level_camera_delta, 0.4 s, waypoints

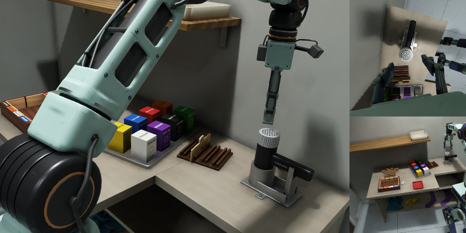R 262 326 801, 0 100 -1, -30 -1 -96, 90. Base. Camera 556, 2 41 91, 100 -5 0

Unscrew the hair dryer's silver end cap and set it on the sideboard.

R503505502501572500500 B500500500
